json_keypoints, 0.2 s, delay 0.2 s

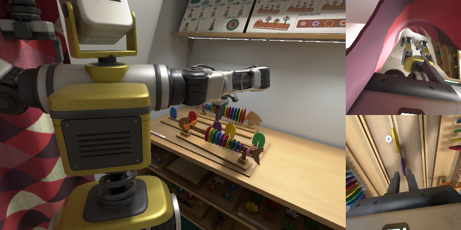R 429 -523 118, 0 0 -100, -63 78 0, 20. L 186 213 433, 0 0 -100, 0 -100 0, 110. Base. Camera -441 -54 520, 90 -21 -38, -21 -98 3
{"right": {"points": [429.5, -523.0, 238.0, 441.7, -538.3, 118.0, 416.7, -507.6, 118.0]}, "left": {"points": [185.9, 212.5, 552.8, 186.2, 147.5, 432.7, 186.0, 277.5, 432.8]}, "base": [0.0, 0.0, 0.000]}

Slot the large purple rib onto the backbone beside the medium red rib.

{"right": {"points": [429.8, -523.5, 233.3, 441.9, -538.7, 113.2, 417.0, -507.9, 113.3]}, "left": {"points": [185.9, 212.3, 553.1, 186.1, 147.4, 433.0, 185.9, 277.4, 433.1]}, "base": [-0.1, 0.0, 0.000]}
